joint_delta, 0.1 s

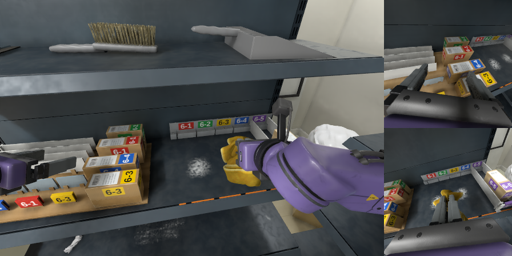R joints 130 56 84 138 37 94 53, 470 -129 1121, 87 8 -49, 9 -100 0, 9. L joints 80 112 120 136 80 51 3, 464 356 1077, 83 -22 -52, -26 -97 0, 94. Torso joints 664. Base. Head 0 34. Camera 139 0 1399, 82 0 -57, 0 -100 0

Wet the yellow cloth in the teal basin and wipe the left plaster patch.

R499502501501502496498496 B500500500
